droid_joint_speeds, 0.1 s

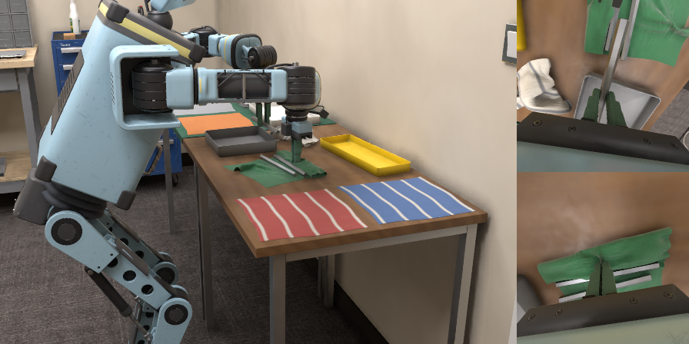R joints 117 9 -103 83 -90 76 -113, 512 1 808, 0 0 -100, 12 -99 0, 2. L joints 120 42 -94 114 -91 87 -12, 462 169 883, 1 0 -100, -99 -11 -1, 14. Torso joints 376. Base. Camera -106 -1612 1381, 28 90 -34, 95 -30 -1

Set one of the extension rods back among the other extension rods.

[0.00, 0.00, 0.00, 0.00, 0.00, 0.00, 0.00, 1.00, 0.00, 0.00, 0.00, 0.00, 0.00, 0.00, 0.00, 0.92, 0.000, 0.000, 0.000, 0.00]
